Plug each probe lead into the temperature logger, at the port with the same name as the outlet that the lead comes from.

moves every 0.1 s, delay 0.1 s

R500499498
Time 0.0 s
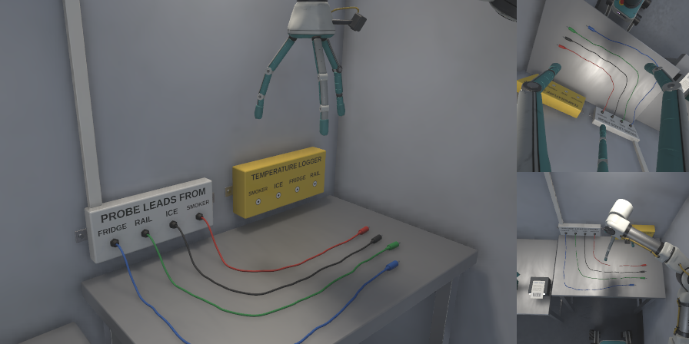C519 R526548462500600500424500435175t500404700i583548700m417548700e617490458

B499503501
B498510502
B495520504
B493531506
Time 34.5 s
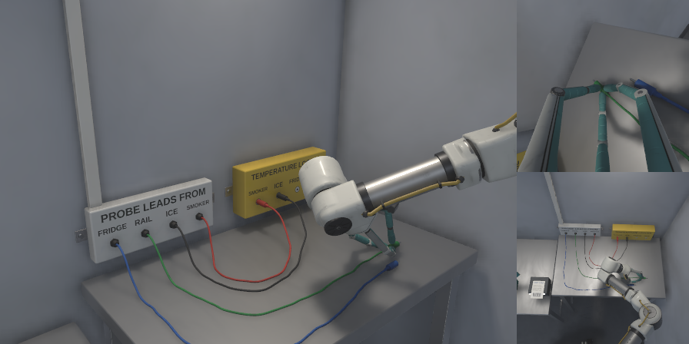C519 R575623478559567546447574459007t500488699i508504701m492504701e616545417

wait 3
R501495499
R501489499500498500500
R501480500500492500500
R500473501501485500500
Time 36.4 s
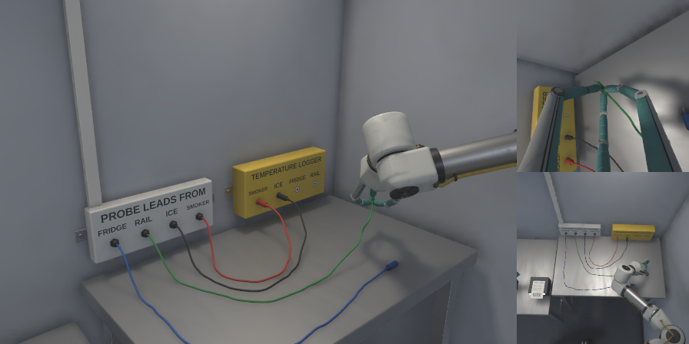C519 R567600495508567574493574433009t500488699i507506702m492506702e648539410

R490494528500474500500
R490496528500474501500
R490498528501474501500
R490500528501474501500
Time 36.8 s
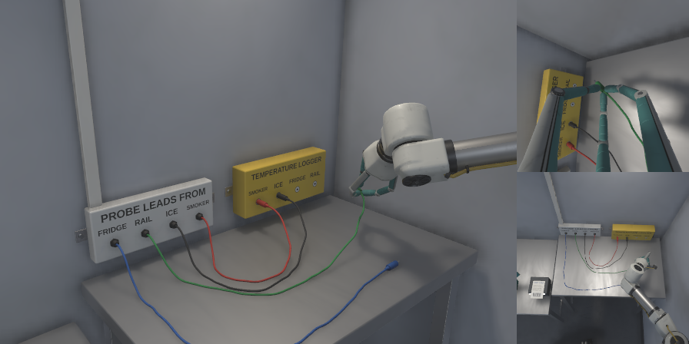C519 R563599504490567573510574433009t500488699i507506702m492506702e652540409

R490501529501474500500
R490504528500474500500e496497502
R489507527500474501500e492495503
R489510525501475501500e486494506
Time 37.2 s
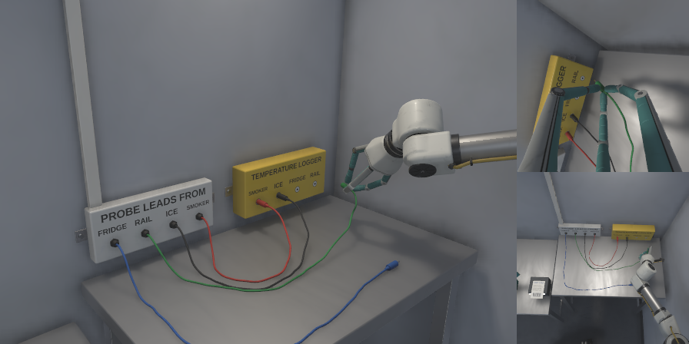C519 R558601514467568566530573439009t500488699i507507702m492506702e653540408

R487513523501479501500
R486513521502485501500
R485509518
R487505514501496500500
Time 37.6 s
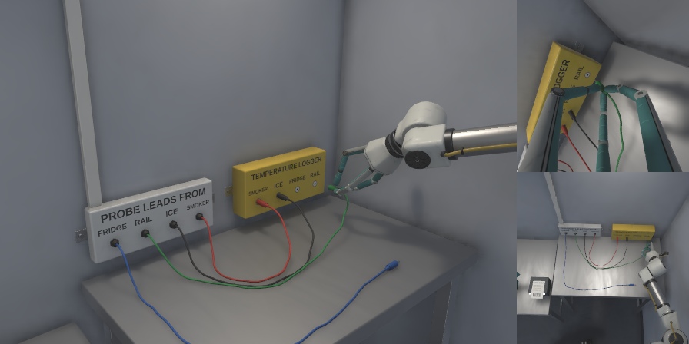C519 R553605521452567557542574448009t500488699i507507702m492506702e646539411

R490500509
hold
hold
hold
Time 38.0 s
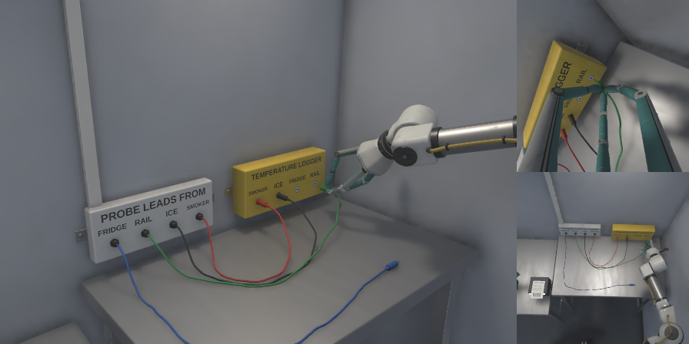C519 R550606525451567556543575449009t500488699i507507702m492506702e642538412

hold
R498496498
R496494499
R495494500
R495495501
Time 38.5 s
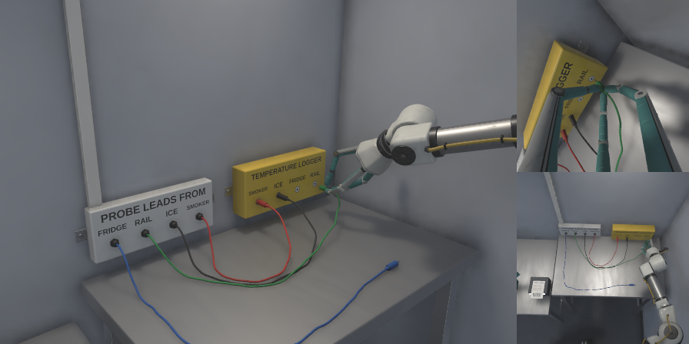C519 R549606525451567556543575449009t500488699i507507702m492506702e641538413

R496497502
R496497504
R495497505500501499500
R494496505
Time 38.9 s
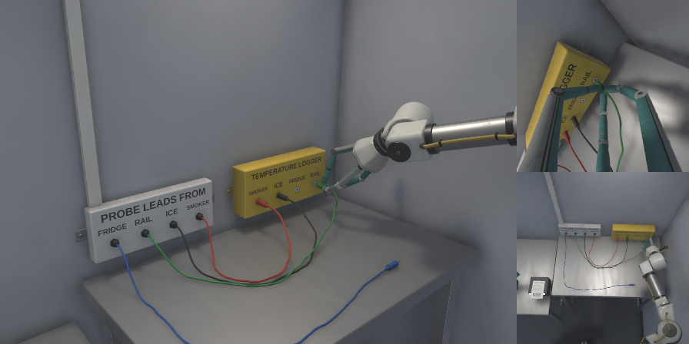C519 R548605526451567556543574449009t500488699i507507702m492507702e639538413

R492495506
R491495507
R490494507
R489494506
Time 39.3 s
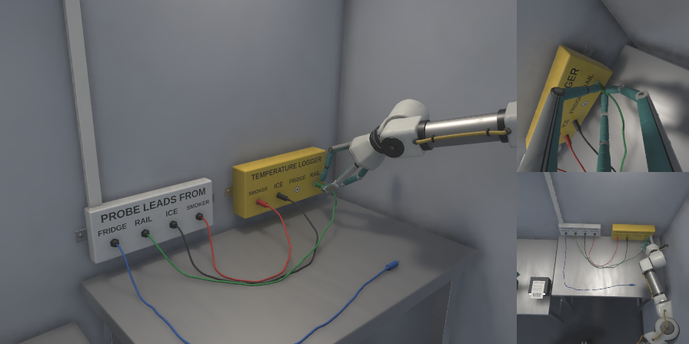C519 R546605529453568556544574448014t500488699i507511702m492512702e634537414

R489493507
R488494507i492491497m507491497
Rm507488497
Ri496495499m505494499
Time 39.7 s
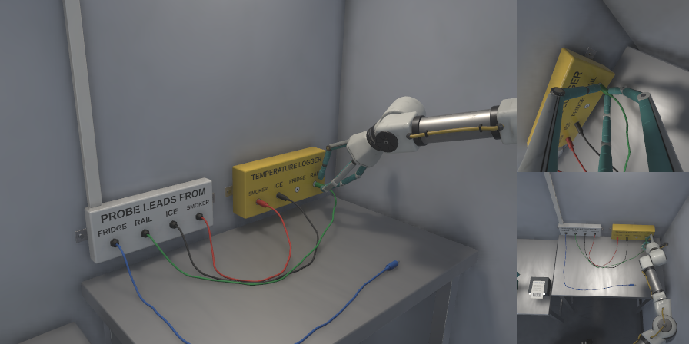C519 R545603530453568556544573448018t500488700i507515702m491515702e631537415

hold
Ri495494499
hold
hold
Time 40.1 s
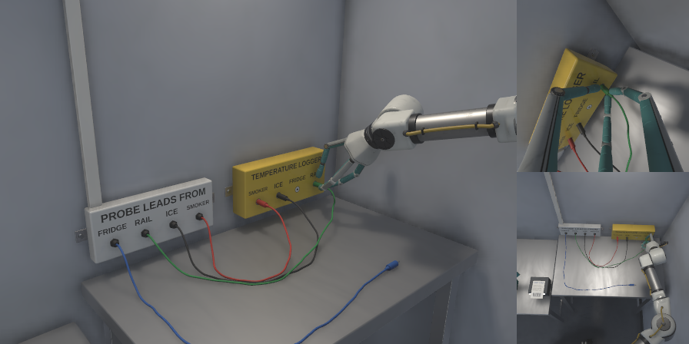C519 R544603531453568556544573448022t500488699i507518702m491518702e631537415

R497501499
R500503496
R504504493
R506504491
R505502492i494497499m505497499
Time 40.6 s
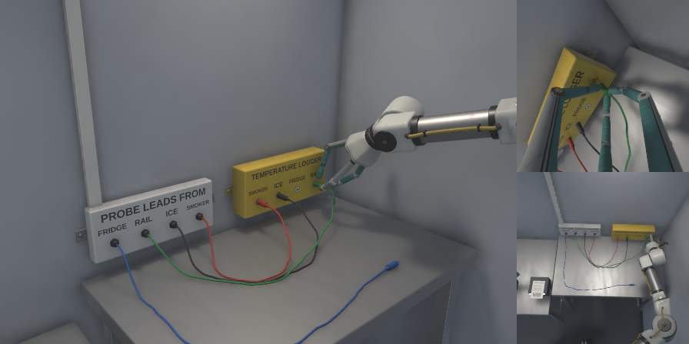C519 R545604530453568556544574448016t500488699i507513702m491513702e634537415

Ri495500499m505500499
Ri496501499m504501499
hold
R501499496i497500499m503500499
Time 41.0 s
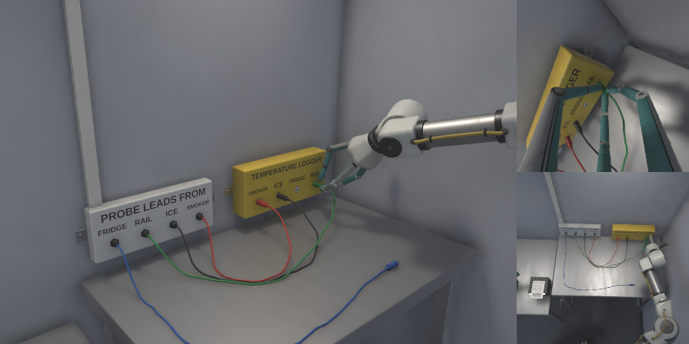C519 R546605529452567557543574449013t500488700i507510703m491510702e635538414

hold
R501498496t500501500i502495497m499495497
R505493492t500499500i504496496m497495496
R510486486500501500500i505496496e516495495
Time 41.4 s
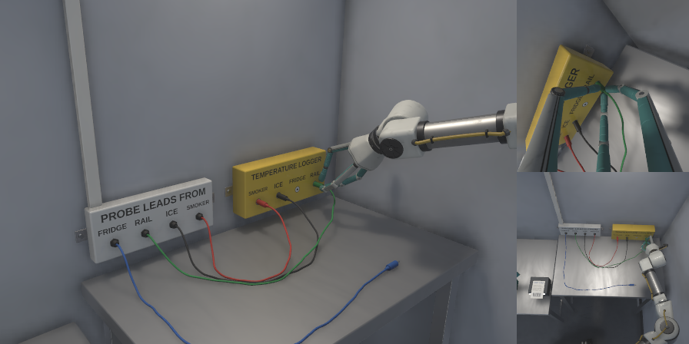C519 R547605528452567557543574449010t500488699i509506700m490506700e637538414

R515482477500505500500t500499500i503500499m498500499
R517481470500511500500i501501501m500501501
R515486462500517500500i499502501
R511491458500521500500
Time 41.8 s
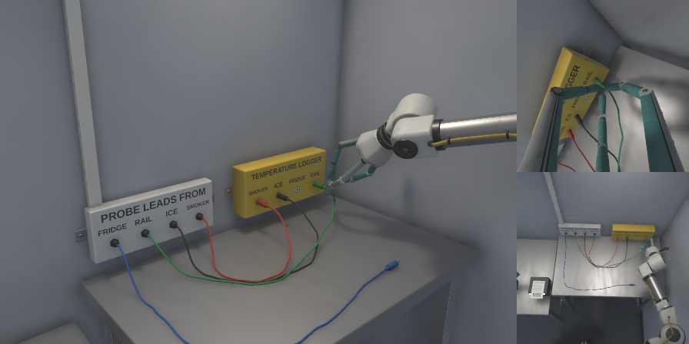C519 R551600522457568560540574446014t500487700i512506699m488506699e644537412

R507494455501523500500
R504496454501525500500
R503497453501525501500
R502498453501525501500
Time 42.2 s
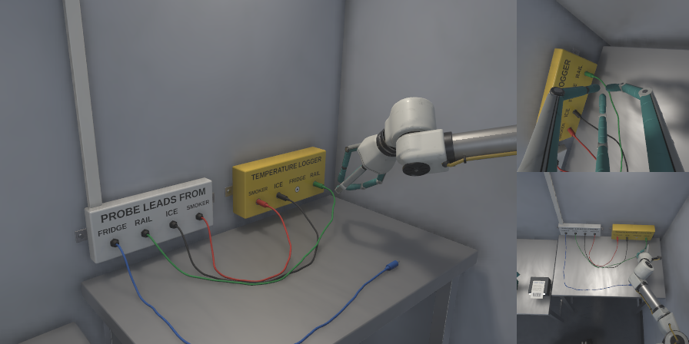C519 R555599509473568569526574437013t500487700i511507699m489506699e651539409

R503499453501525501500
R502500454500525500500
R501501454500526500500e478493509
R500502454500526500500
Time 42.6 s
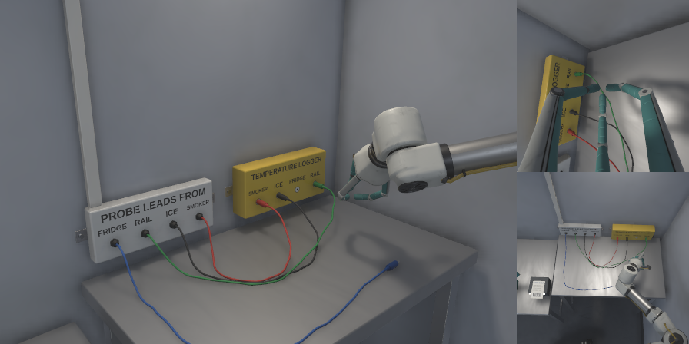C519 R557600493495567574504574433013t500487700i511507699m489506699e647538410

R501502454500526499500
R501502454500525499500
R501503455500525499500
R501504455500525499500
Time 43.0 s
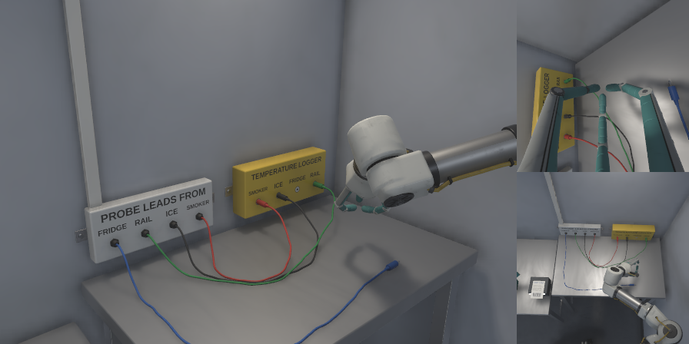C519 R559601481513567573488574434013t500487700i511507699m489506699e640536413

R501505456500525500500
R502505456500526500500
R502507456500526500500
R502509457500525499500e465499504
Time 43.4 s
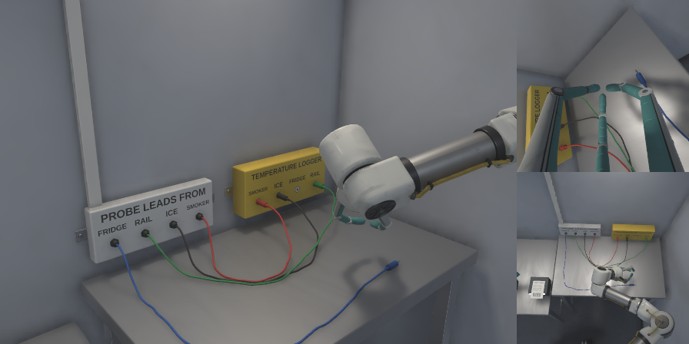C519 R561603467533567567470574440013t500487700i511507699m489506699e628536415

R503513459500525499500e464495503
R504518464500524499500e466496502
R505525475500521500500e475501501
R506529487500515500500
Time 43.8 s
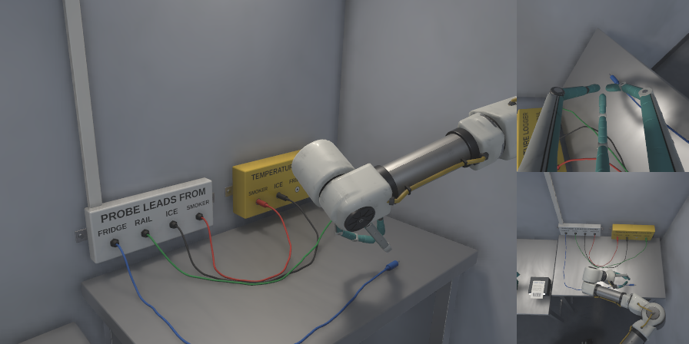C519 R563608454550567556456575450013t500487700i511507699m489506699e617535416

R506529496500509500500
R506526499
R503517501
hold
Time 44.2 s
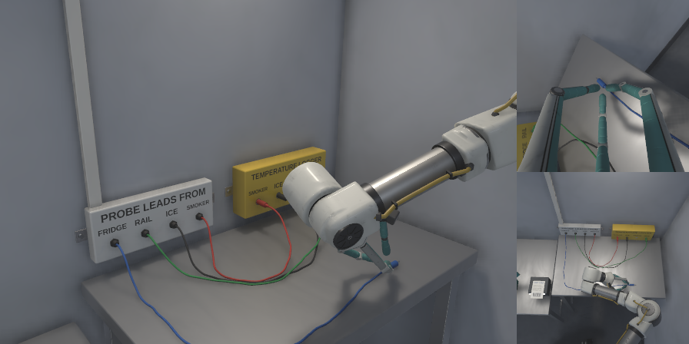C519 R565617452555566550451575455013t500487700i511507699m489506699e612537417

R501502499
hold
hold
hold
R505499504500501500500
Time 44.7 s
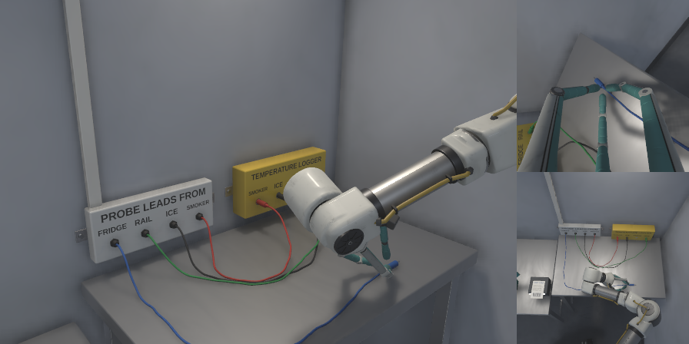C519 R565619452555567550451575455013t500487700i511507699m489506699e612538417

R510500510
R512504512500501501500
R512508511500501501500
R508511506
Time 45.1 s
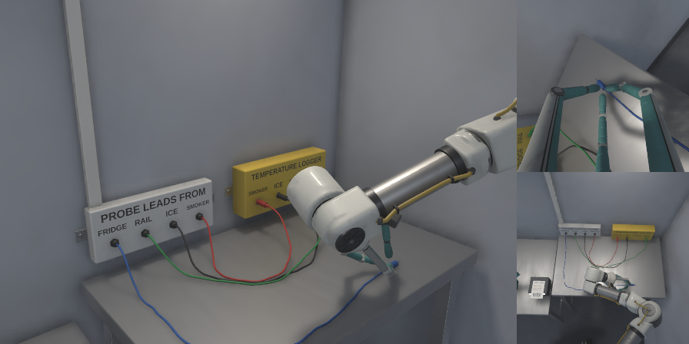C519 R568620455555567549450574455013t500487700i511507699m489506699e615539417

R504511503
R501508501
hold
hold
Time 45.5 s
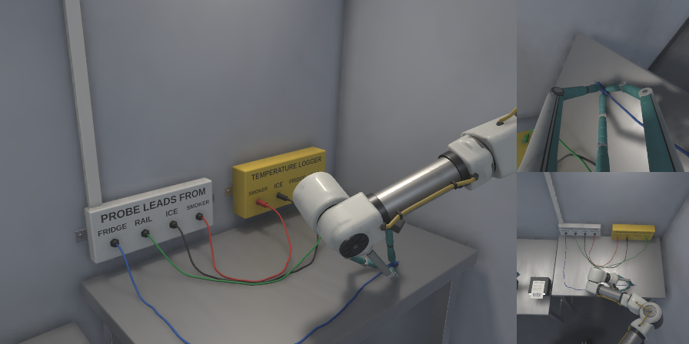C519 R569623457555567549450574456013t500487700i511506699m489506699e615541417

Ri500501501m500501500
Rm500502500
hold
hold
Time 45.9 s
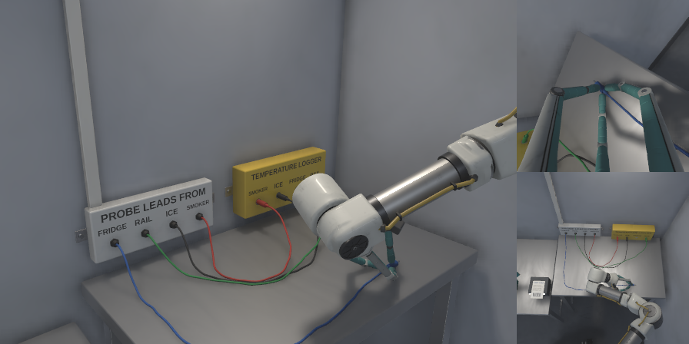C519 R569623457555567549450574456012t500487700i511505699m489505699e615541417

Ri496500501m504500501
Ri495501501m505501501
Ri495502501
Ri493502500m506502501
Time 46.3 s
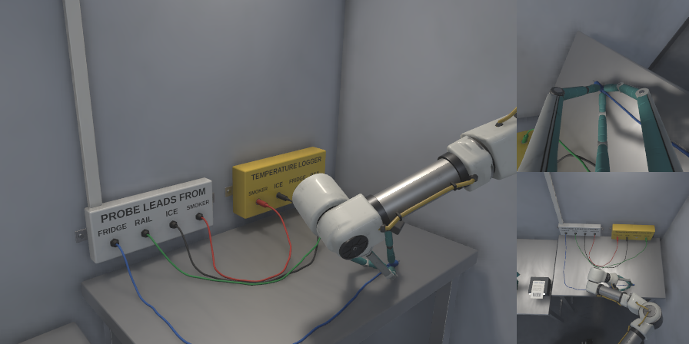C519 R569623457555567549450574456009t500487700i509504700m491504700e615541417

Ri492502499m507502500
Ri491501498m508502499
Ri497499498
Rm506502499
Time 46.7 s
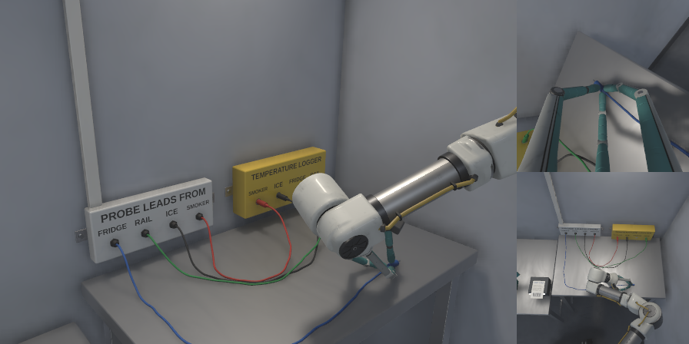C519 R569623457555567549450574456008t500487700i508504701m492504701e615541417

R501500498i497500498
Rm505503499
Rm504503499
hold
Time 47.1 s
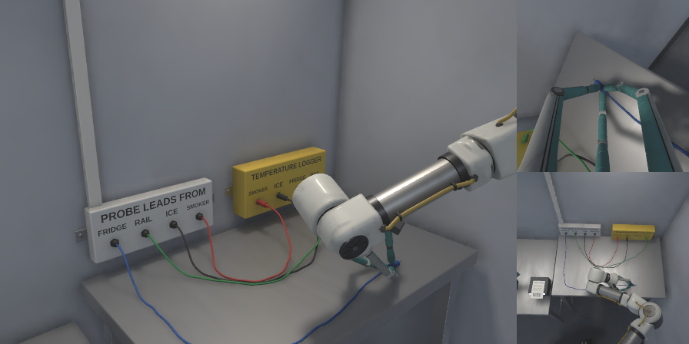C519 R569623457555567549450574456008t500487700i509504700m493503701e615541417

hold
R501494499i496500499
R501487499500499500500i497500499
R500479500500494500500
R499473503500488500500m505498499
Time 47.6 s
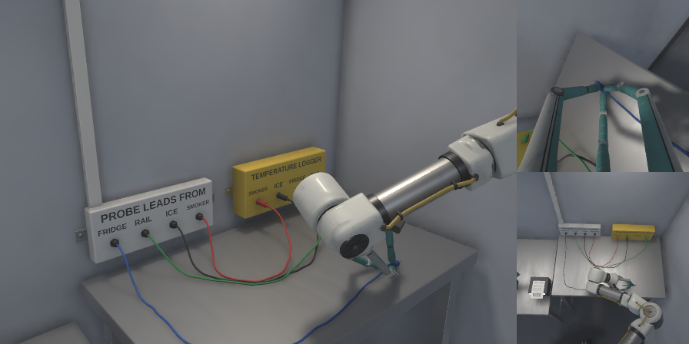C519 R570622457555567550450574455009t500487700i509504700m493506701e616540417

R497470508500482500500
R495468513500478500500i496500498e527487497
R493468517500476500500i496501498m505499498
R492469519501475499500i497501499
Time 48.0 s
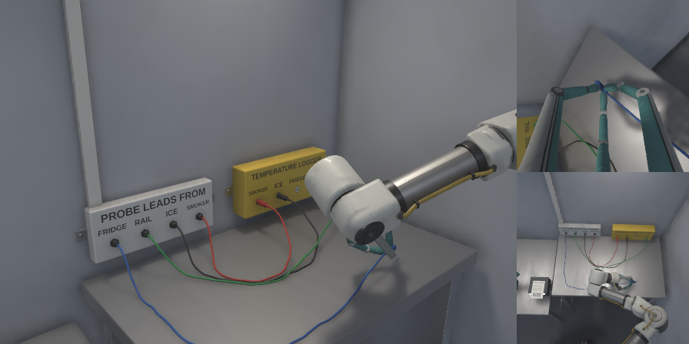C519 R568613461544568559459574446009t500487700i510504700m493505701e624536416

R492472522501474499500
R491474524501474500500
R490477527501474500500
R489481528500474500500
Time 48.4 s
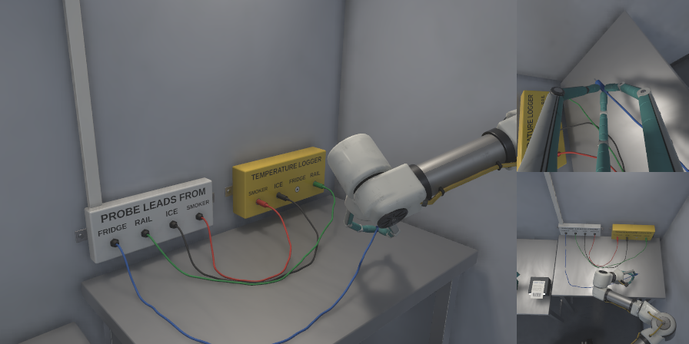C519 R564605468529567568474574438009t500487700i510505700m494505701e632534415

R488484530501474500500
R487487532501474500500
R487490533501474500500
R487492534501474500500
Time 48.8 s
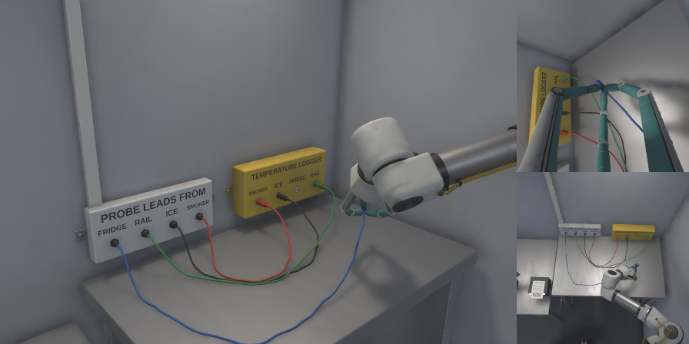C519 R559600478509567573493574433009t500487700i510505700m494505701e642535412

R487495534501474500500
R487496534501474500500
R487498534500474501500
R486500534500474501500
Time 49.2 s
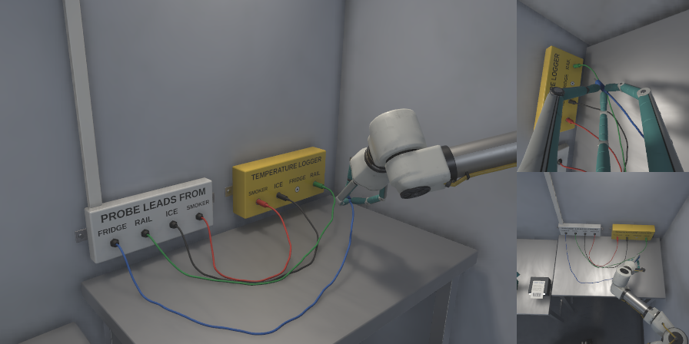C519 R552599491485567573514574434009t500487700i510505700m494505701e650537409

R486501534500474501500
R485503534501474500500
R485506533501474500500
R485510531501475501500
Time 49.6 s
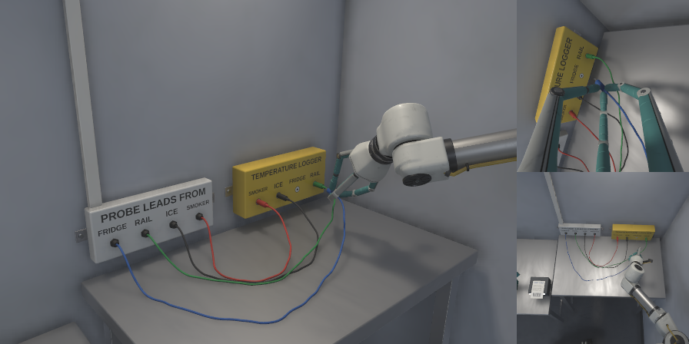C519 R546600502466568565532574441009t500487700i510505700m494505701e650538409

R485513527501481501500
R484514524501488501500
R485510519
R486506516
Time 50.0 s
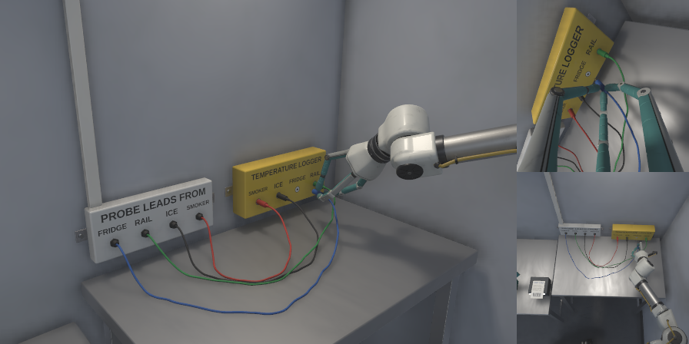C519 R540605510453567557543574448009t500487700i510505700m494505701e644537412

R490501509
R495499504
hold
hold
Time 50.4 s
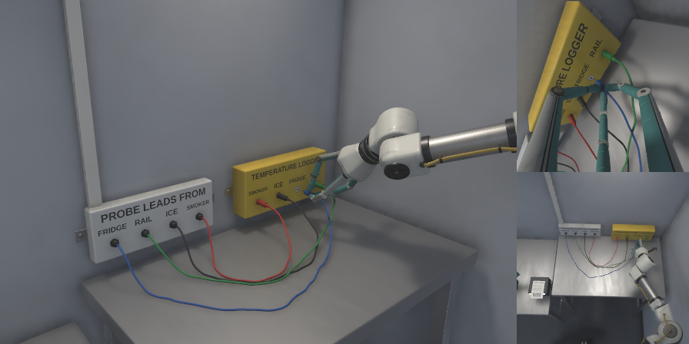C519 R537606514452567557544574449009t500487700i510505700m494505701e640537413

hold
R497498498
R494498498
R493498500
R493498502
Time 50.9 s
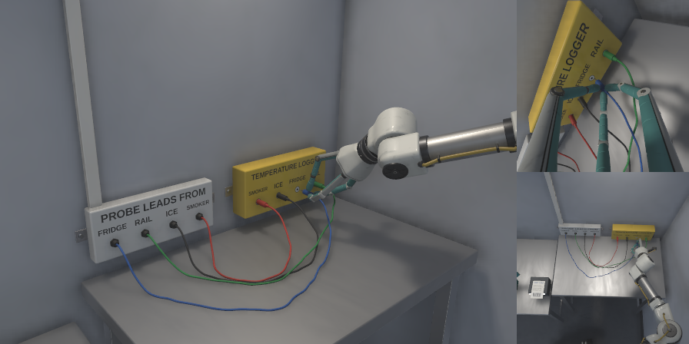C519 R536606514452567557543574449009t500487700i510505700m494505701e639537413

R495497503
R495497504
R495496505
R495496507
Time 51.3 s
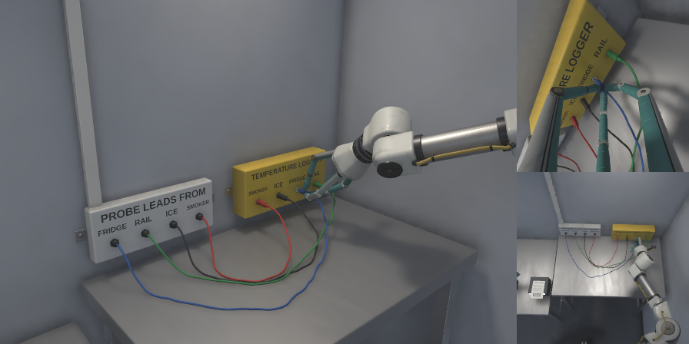C519 R535606516452567557544574449010t500487700i510506700m494506701e636536414

R493495507
R491495507
R491495508
R491494508
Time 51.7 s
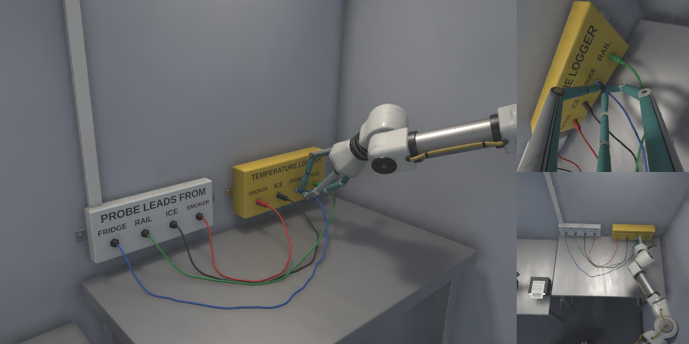C519 R533605518452567557544574449013t500487700i510509700m494510701e633536414

R489494508i497495499m503494499
R488494508i498493499m502492499
Ri497494499m503492499
Ri496492499
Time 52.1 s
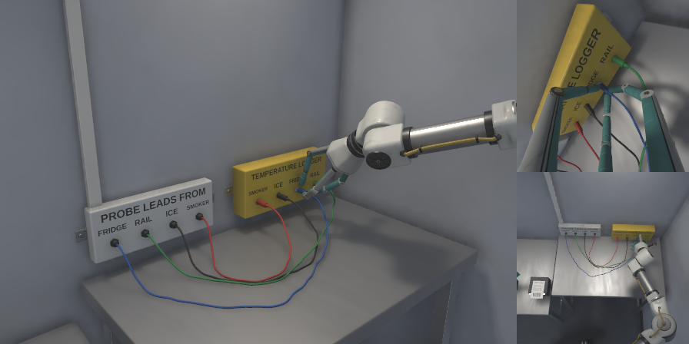C519 R532604519453568556544573448020t500487700i512515700m493515701e630535415

hold
Rt500497501m501500500
R500498498i497500500m501499500
hold
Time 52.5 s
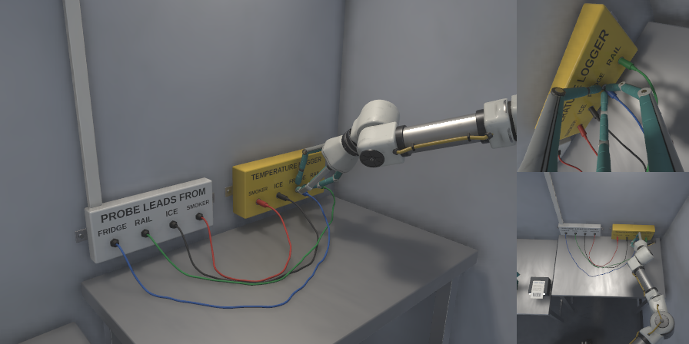C519 R530604521452567557544574449008t500490698i511506700m495507700e629535415

R500498498t500497501i498500500
R505497493t500499501i499500500m501500500
R510497488t500499500i501500500m499501500
R515498484i502501500
R516500483t500498500m497502500
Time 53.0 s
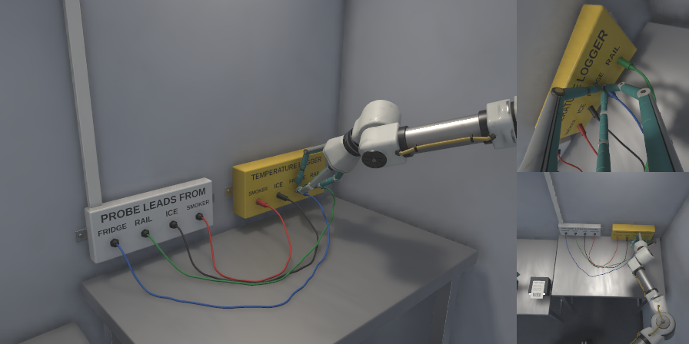C519 R532604519452567557544574449009t500489699i511506700m495506701e633536415

R512505488t500496500i503502499m493503499
R506510493t500498500
R501511497t500499500i501501499m495501499
R499509499t500499501e493500502
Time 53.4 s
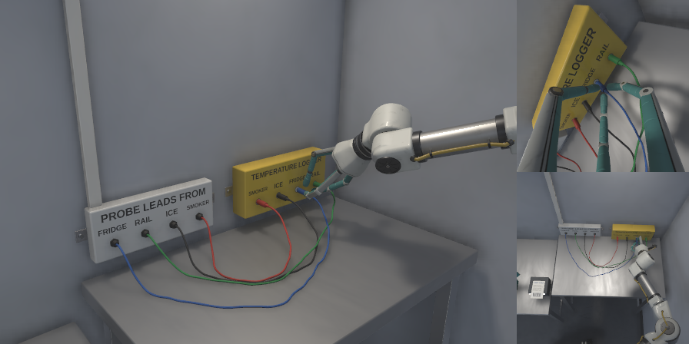C519 R535605516452567557543574449017t500486699i514508700m489509700e637537414

R499505500i499500500m499499500
R499502499
Rm500499500
hold
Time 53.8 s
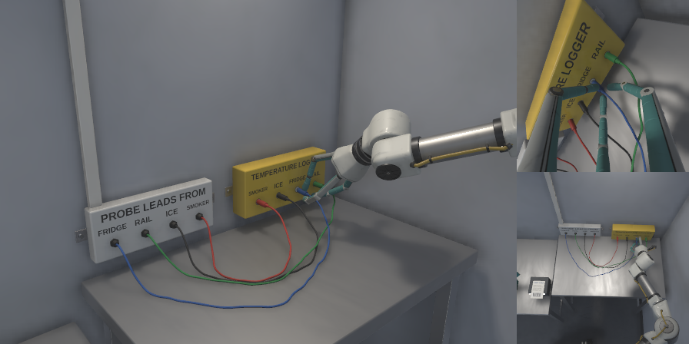C519 R535608517452567557543574449019t500485700i514508699m487508699e636537414

hold
Ri496497500m504497500
hold
Ri496497500m504497500
Ri496498500m504498500
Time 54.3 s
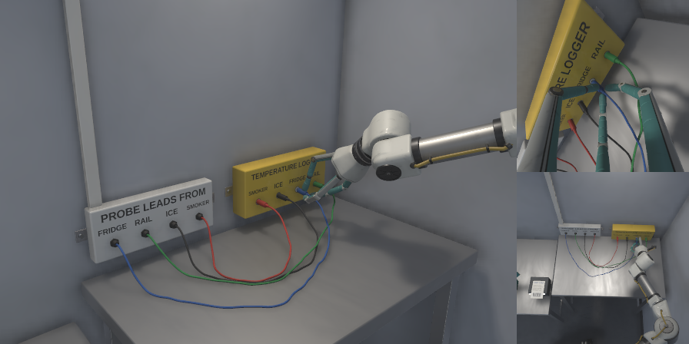C519 R535608517452567557543574449013t500485700i510506699m490506699e636537414

Ri496498500m504498500
Ri496498500m501500500
Rt500501499i499500499m502499499
Rt500508498i491495496m510494496
Rt500514495i484491492m518490492
Rt500518494i479488490m522487490
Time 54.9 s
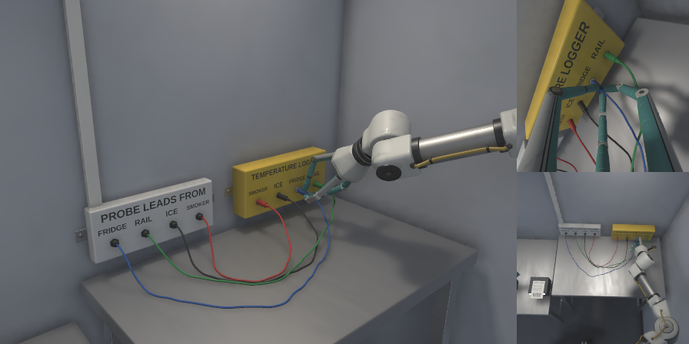C519 R535608517452567557543574449008t500486699i507504699m492504700e636537414

R499498499
R498497501
R496497503500500500500t500515495m521488490
R495496504
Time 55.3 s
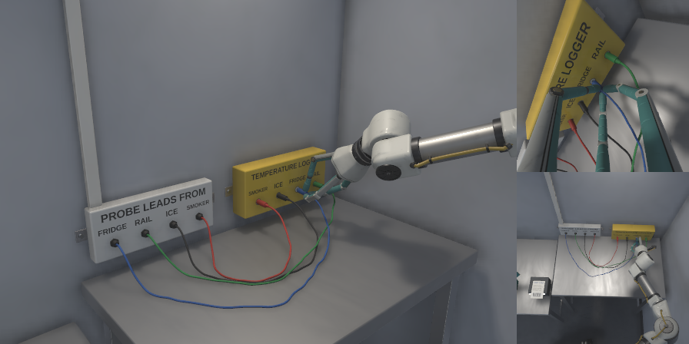C519 R535608517452567557543574449006t500488698i506503699m493504699e635537414

R493496505
R492496506
R491496507
R490496508
